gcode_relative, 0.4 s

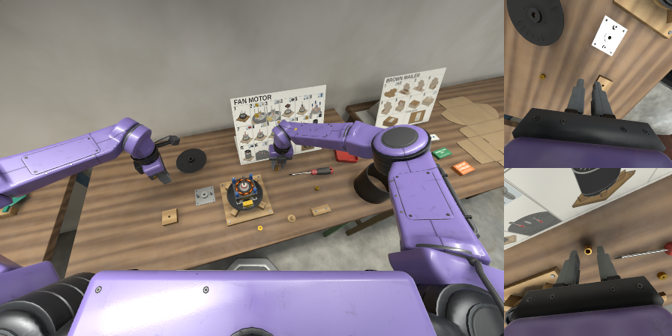R 565 -117 39, -1 0 -100, 3 -100 0, 34. L 426 306 172, 0 0 -100, -87 -50 0, 17. Base. Head 0 57. Camera 120 0 713, 54 0 -84, 0 -100 0

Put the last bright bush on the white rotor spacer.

T1 G91 G1 X-0.5 Y-0.1 Z-6.5 A0.0 B-0.1 C0.0 S34.0
